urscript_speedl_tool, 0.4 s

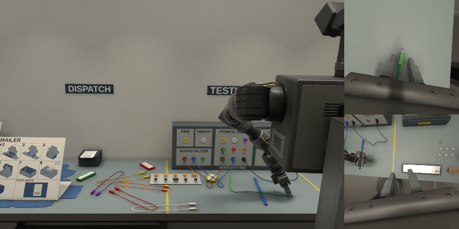R 930 273 1146, -17 91 39, 96 6 28, 30. L 592 662 1201, 46 88 -6, -12 0 -99, 30. Base. Camera 683, 0 22 98, 100 -2 0

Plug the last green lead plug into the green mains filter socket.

speedl(in_tool([0.000, 0.000, 0.000, 0.00, 0.00, 0.00]), a=5) # right
rq_move(186) # right
speedl(in_tool([0.000, 0.000, 0.004, -0.01, 0.00, 0.02]), a=5) # left
rq_move(255) # left
set_base([0.000, 0.000, 0.000])
